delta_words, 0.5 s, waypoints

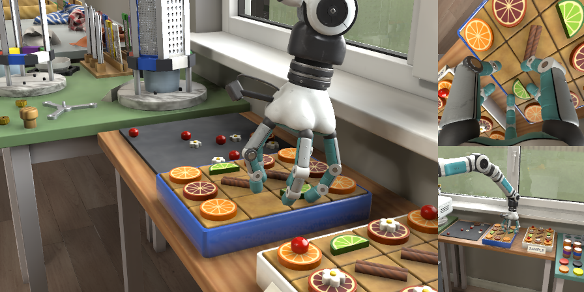R 90 331 724, -21 97 -9, 89 23 39, 66, tips 0 -41 147, 39 -12 146, 24 33 146, -25 33 147, -39 -13 146. Base. Camera 400, 0 35 94, 100 1 0

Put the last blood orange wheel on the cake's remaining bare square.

R left 9 up 26 away 57 ccw 2 tipright 1 open 4t500496500i504499500m502503500r499503500l496498500 B500500500
